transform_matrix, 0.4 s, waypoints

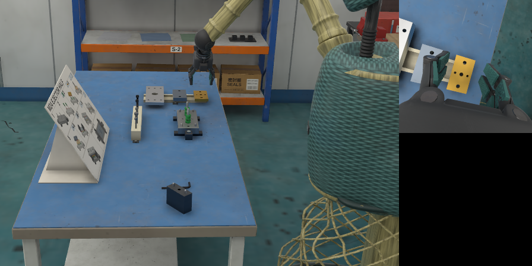R 656 -562 95, 10 -43 -90, -97 -24 0, 75. Base. Camera 320 1801 922, 13 -90 -42, -99 -16 3
matrix: 0.215 -0.971 0.104 0.656 -0.871 -0.239 -0.429 -0.562 0.442 0.002 -0.897 0.095; gripper: 0.075
base: 0.000 0.000 0.000

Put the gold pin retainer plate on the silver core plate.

matrix: 0.208 -0.973 0.100 0.655 -0.873 -0.231 -0.430 -0.559 0.442 0.002 -0.897 0.039
